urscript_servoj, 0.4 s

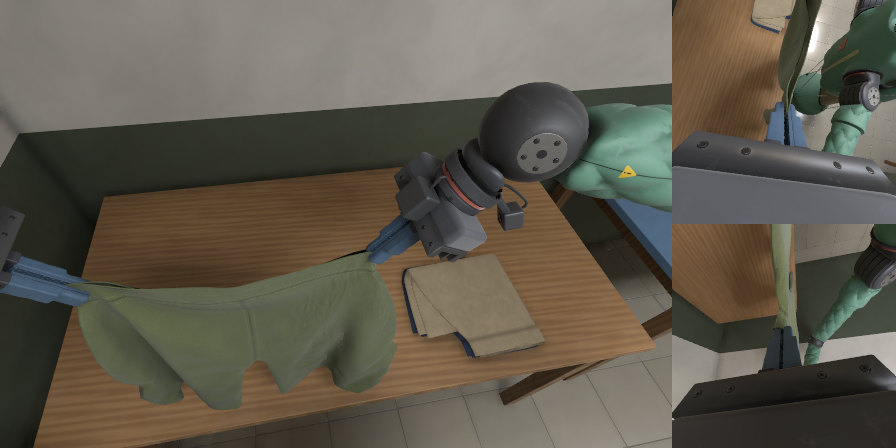R joints 162 35 -112 113 -16 60 151, 436 55 538, 1 57 -82, -100 -5 -5, 2. L joints 107 71 -44 108 145 -111 -20, 436 406 538, 1 -57 -82, -100 0 -1, 3. Torso joints 466. Base. Camera 205 163 913, 59 -13 -79, -17 -98 3
servoj([2.8312, 0.6064, -1.9491, 1.9776, -0.2706, 1.0511, 2.6309]) # right
rq_move(251) # right
servoj([1.8602, 1.2370, -0.7725, 1.8846, 2.5298, -1.9452, -0.3475]) # left
rq_move(248) # left
set_torso([0.466])
set_base([0.000, 0.000, 0.0000])

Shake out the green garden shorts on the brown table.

servoj([2.8260, 0.5535, -1.9899, 2.0165, -0.3221, 1.0935, 2.6454]) # right
rq_move(255) # right
servoj([1.8037, 1.2654, -0.7852, 1.9715, 2.4528, -2.0045, -0.3911]) # left
rq_move(255) # left
